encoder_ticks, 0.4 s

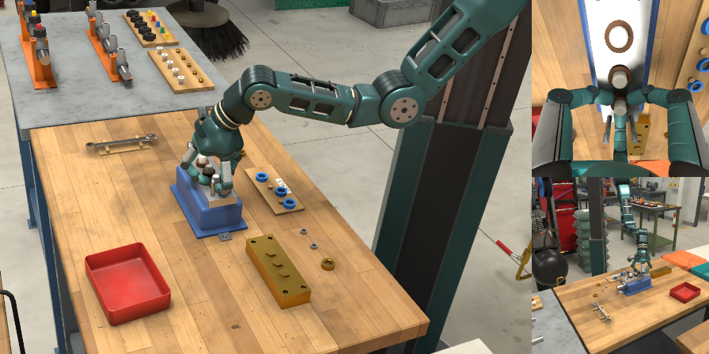R joints 73 25 76 -10 -62 -165, 209 -491 82, 0 0 -100, -5 100 0, 21, tips 0 -19 136, 16 9 136, -16 9 135. Torso joints 837. Base. Camera 1231 -281 807, -83 -9 -55, -17 98 9
2883,2330,2917,1933,1338,176,21,0,-19,136,16,9,136,-16,9,135,837,0,0,2048

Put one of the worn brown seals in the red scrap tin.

2883,2332,2967,1938,1289,166,6,0,3,119,-11,-7,108,11,-7,108,838,0,0,2048
